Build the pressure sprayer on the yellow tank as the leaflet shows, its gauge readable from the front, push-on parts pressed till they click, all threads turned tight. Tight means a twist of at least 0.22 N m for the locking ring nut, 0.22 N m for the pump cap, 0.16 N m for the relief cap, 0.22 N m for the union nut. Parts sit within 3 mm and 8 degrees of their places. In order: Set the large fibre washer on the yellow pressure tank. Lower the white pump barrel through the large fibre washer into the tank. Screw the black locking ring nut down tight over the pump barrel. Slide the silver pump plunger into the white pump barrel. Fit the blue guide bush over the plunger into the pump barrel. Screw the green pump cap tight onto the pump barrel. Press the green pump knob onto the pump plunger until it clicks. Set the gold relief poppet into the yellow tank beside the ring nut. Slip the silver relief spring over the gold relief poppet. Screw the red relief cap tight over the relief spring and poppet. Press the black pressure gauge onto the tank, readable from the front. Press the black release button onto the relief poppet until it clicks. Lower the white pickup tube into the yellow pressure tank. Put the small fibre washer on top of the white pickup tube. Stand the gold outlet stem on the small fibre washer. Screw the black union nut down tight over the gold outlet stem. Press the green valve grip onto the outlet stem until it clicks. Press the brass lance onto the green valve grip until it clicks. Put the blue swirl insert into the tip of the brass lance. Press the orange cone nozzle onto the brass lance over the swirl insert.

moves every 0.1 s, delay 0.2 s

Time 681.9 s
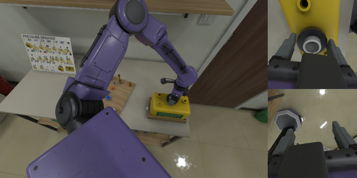C556 R665574188500600499567500426094e583512205 L561647331500600500460500408077e498536335 E548556

L500499499500434500500
L500500499500434500500
L500499499500434500500e515490474
L500500500500434500500
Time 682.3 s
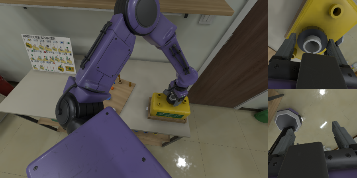C556 R665574188500600499567500426094e583512205 L561647330500600500540500408077e504531326 E548556

L500500500500434500500
L500500500501434500500
L501499500501434500500
L501500500500436500500e513498476
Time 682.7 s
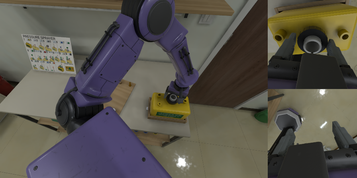C556 R665574188500600499567500426094e583512205 L561647330500600500594500467077e509527317 E548556

L501500500500445500500
L500500500500458500500
L500500500500476500500
L499500500500489500500
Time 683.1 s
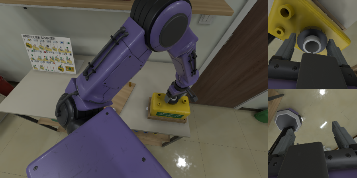C556 R665574188500600500567500426094e583512205 L561647330500600500592500540077e514526308 E548556

hold
hold
L500500500
L500500500500503500486
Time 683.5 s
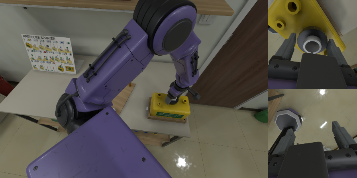C556 R665574188500600500567500426094e583512205 L561647330500600500585500553077e515526305 E548556

L500500500500512500500
L500500500500524500500
L499500500500541500500
L499500500499555500500e487501525
